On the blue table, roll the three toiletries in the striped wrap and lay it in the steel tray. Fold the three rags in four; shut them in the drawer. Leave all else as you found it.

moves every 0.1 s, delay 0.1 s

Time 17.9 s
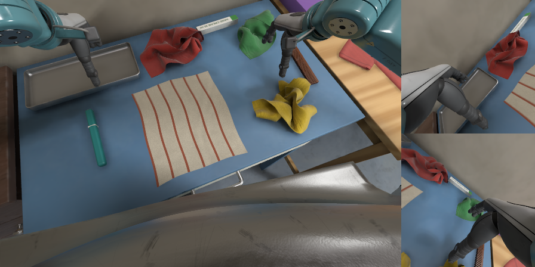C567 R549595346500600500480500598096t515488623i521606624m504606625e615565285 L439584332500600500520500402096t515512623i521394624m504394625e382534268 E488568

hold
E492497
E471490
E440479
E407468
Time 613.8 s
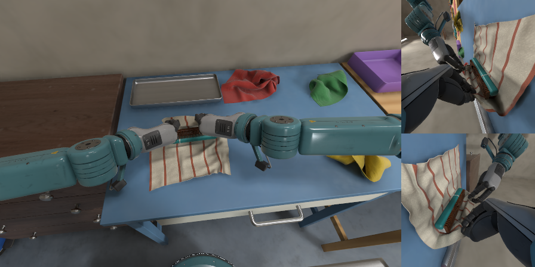C554 R507603336490561579401488497000t515541622i521555624m504553623e606562290 L476604331494559581402512484000t512459624i522451625m504446625e387568267 E494554

R501505492504500501500e502508495 L500504492503500501500
R501506492504500501500 L500504492503500501500
R501506492504500500500 L500504493
R501505493 L500504494502500500500
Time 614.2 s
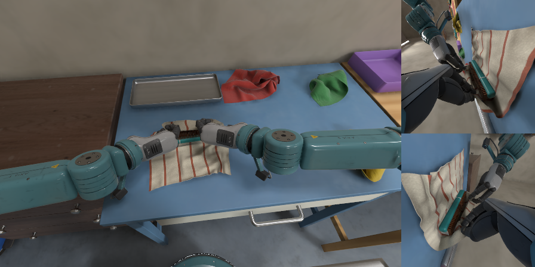C554 R507604332490555583401487496000t515542622i521555624m504553623e607565287 L476605328494555584402513485000t512458624i522451625m504446625e386571264 E494554

R501504495502501500500 L500503496502500500500
L500502498
hold
hold
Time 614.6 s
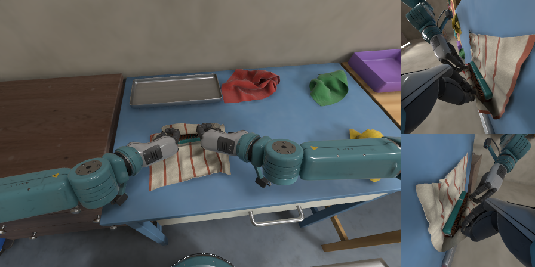C554 R508606330490553585401487497000t515542622i521555624m504553623e607568285 L476606326494553585402513485000t512459624i522451625m504446625e386573262 E494554

L499500499
Lt504493497i498503498m500499499
L498500499499500500500t503508500i500488501m500490500
Lt503518500i499479500m500485500
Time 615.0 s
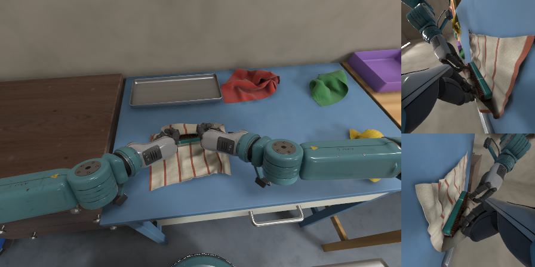C554 R508606330490553585401487497000t515542622i521555624m504553623e607568285 L476606326494553585402513485000t512459624i522451625m504446625e386573262 E494554

L498500499t504520500i499478499m500485500
Lt501513500i499486499m500491500
L498499499i500495500
L498499499499500500500t500501500
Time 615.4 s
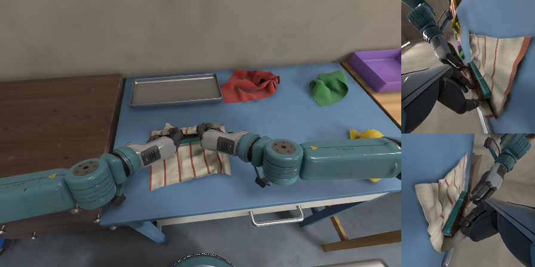C554 R508606330490553585401487497000t515542622i521555624m504553623e607568285 L475606325494553584402513485032t515477624i521429625m504429625e385573261 E494554

L498500499
L498500499
L499500499
hold
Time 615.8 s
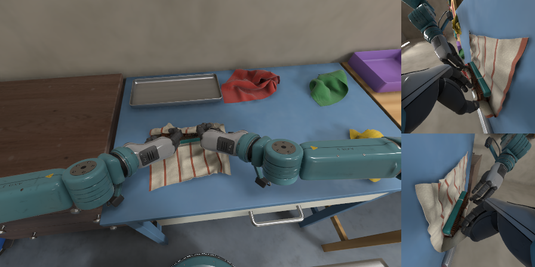C554 R508606330490553585401487497000t515542622i521555624m504553623e607568285 L474606325494554584402513485034t515478624i521428625m504428625e385572261 E494554

hold
hold
hold
hold
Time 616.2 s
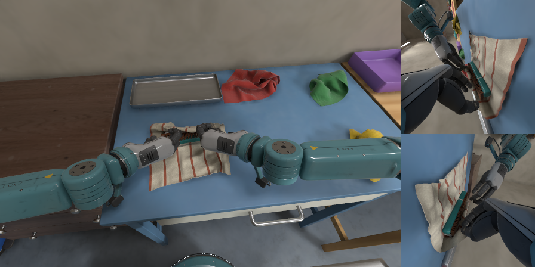C554 R508606330490553584401487497000t515542622i521555624m504553623e607568285 L474606325494554584402513485034t515478624i521428625m504428625e384572261 E494554

hold
L500498499499500500500
L500496498497500499500
L499493498495500499500
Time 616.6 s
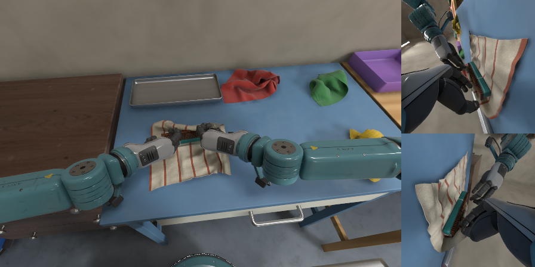C554 R508606330490553584401487497000t515542622i521555624m504553623e607568285 L474606325494555584402513485034t515478624i521428625m504428625e384572261 E494554

L499491498494500499500
L500490498493500499500
L499490500492500499500e498482510
L499490504489500499500
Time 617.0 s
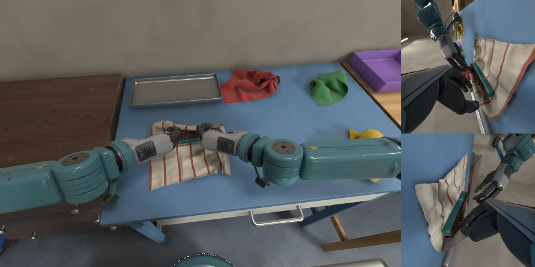C554 R508606330490553585401487497000t515542622i521555624m504553623e607568285 L474603323495561579402513484034t515478624i521428625m504428625e383568263 E494554

L499490508485500499500
L500490510484500499500
L500490512484500498500
L500491513483500498500
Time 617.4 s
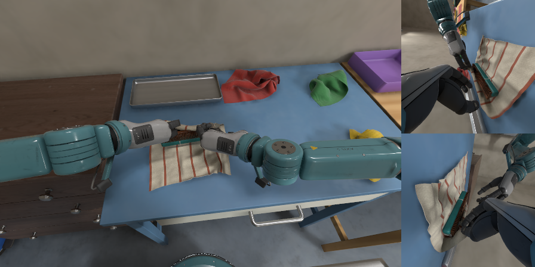C554 R508606330490553585401487497000t515542622i521555624m504553623e607568285 L474599326495575566402511481034t515478624i521428625m504428625e383557269 E494554

L500493514483500498500
L500496515484500498500
L500499517484500498500
L500500519483500498500
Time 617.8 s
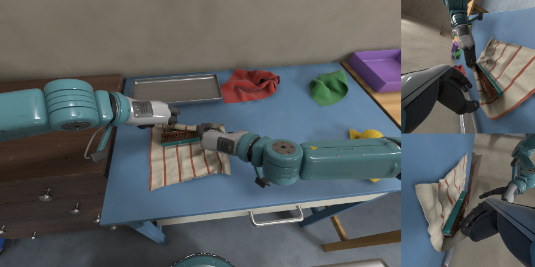C554 R508606330490553585401487497000t515542622i521555624m504553623e607568285 L474597331498589546403508479034t515478624i521428625m504428625e386548276 E494554

L500501519483500499500
L501502519484500499500
L501503518484500498500
L501508516485500498500
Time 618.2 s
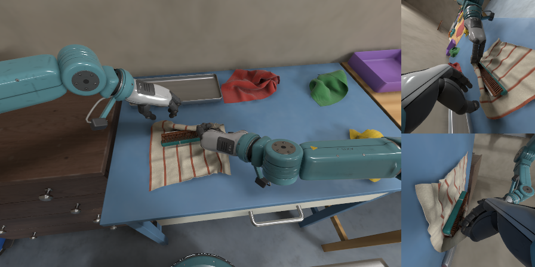C554 R508606330490553585401487497000t515542622i521555624m504553623e607568285 L474597338499597523403505478034t515478624i521428625m504428625e392544282 E494554

L502512515487500498500
L502512512490499499500
L501510508493499499500
L500505504496500499500
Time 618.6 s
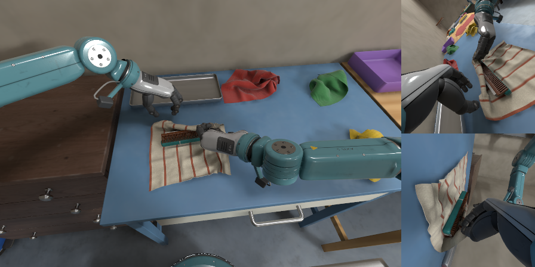C554 R508606330490553584401487497000t515542622i521555624m504553623e607568285 L475602344502600504403503477034t515478624i521428625m504428625e401547288 E494554

Le502498502
hold
hold
R500498503498500500500 L498498500
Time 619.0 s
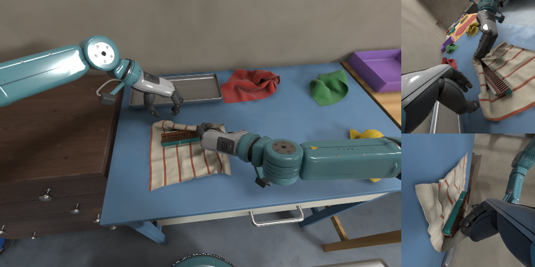C554 R508606330490553584401487497000t515542622i521555624m504553623e607568285 L475603345503600500403503477034t515478624i521428625m504428625e402547289 E494554

R499496506496500500500 L496496501500500501500
R499494510493500499500 L493494502
R499493512491500499500 L491492502
R499493514489500499500 L490492503500499500500
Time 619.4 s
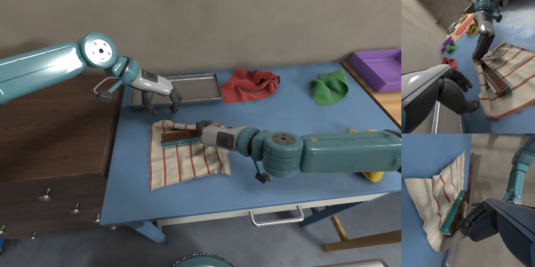C554 R508605333491557581401488497000t515542622i521555624m504553623e607565287 L473601345502600500403502477034t515478624i521428625m504428625e402546288 E494554

R498494515488499499500 L490494503
R498496516487500498500 L490496504500498501500
R499498516487500498500 L490497504500498501500
R499499516486500499500 L491498504500498500500
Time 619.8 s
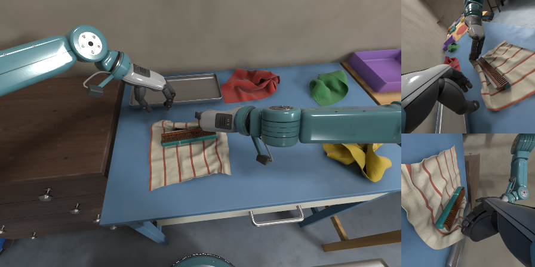C554 R507603338492571570401489499000t515542622i521555624m504553623e605556293 L469599346501600500403502475034t515478624i521428625m504428625e400545287 E494554

R499500516486500499500 L492499503500498500500
R499502514486500499500e487471513 L493500503500498500500
R499504512486500498500 L494500503
R499504512486500498500 L496500503500499500500
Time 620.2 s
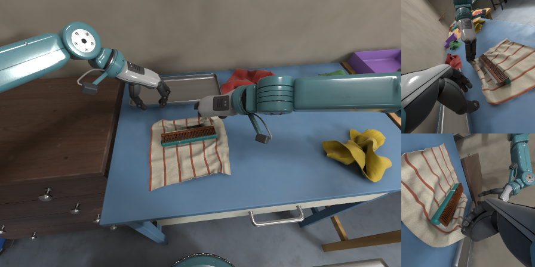C554 R507604344493583555400491501000t515542622i521555624m504553623e600545299 L465598348501600500404501472034t515478624i521428625m504428625e399545287 E494554

R500505512486500498500 L496501503500498500500
R500505513486501499500 L497501503
R500505513487501499500 L497501503500499500500
R499505511488500499500 L497501503500499500500
